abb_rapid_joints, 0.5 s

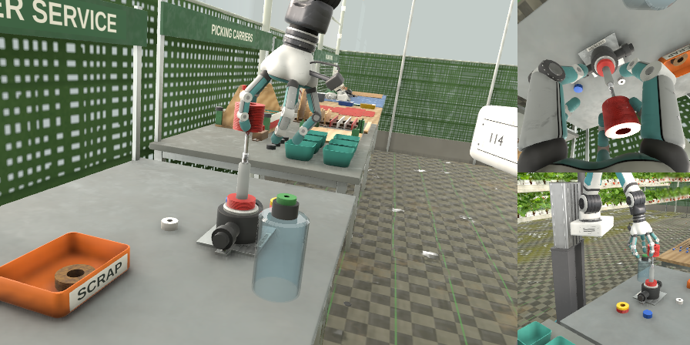R joints 43 16 123 12 31 -38, 428 -307 227, 21 -5 -98, 95 -24 21, 88, tips 0 -51 147, 48 -16 147, 32 42 147, -32 42 147, -48 -16 147. Torso joints 716. Base. Camera 545 454 353, -13 -96 -27, -99 11 9
MoveAbsJ [43.0,16.0,122.7,11.7,30.9,-38.4], vmax, fine, tool0;
g_MoveTo 88.3;
Set_thumb [0.0,-50.7,146.6];
Set_index [48.3,-15.9,146.6];
Set_middle [32.0,42.1,146.7];
Set_ring [-32.2,42.1,146.7];
Set_little [-48.1,-15.8,146.6];
Set_torso [715.9];
Set_base [0.0,0.0,0.0];

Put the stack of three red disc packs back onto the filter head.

MoveAbsJ [43.1,24.3,123.4,16.0,22.1,-43.2], vmax, fine, tool0;
g_MoveTo 73.5;
Set_thumb [0.0,-51.2,146.7];
Set_index [48.1,-16.2,146.9];
Set_middle [3.0,38.0,140.7];
Set_ring [-2.7,35.0,139.7];
Set_little [-48.3,-16.0,147.0];
Set_base [-0.1,0.0,0.0];
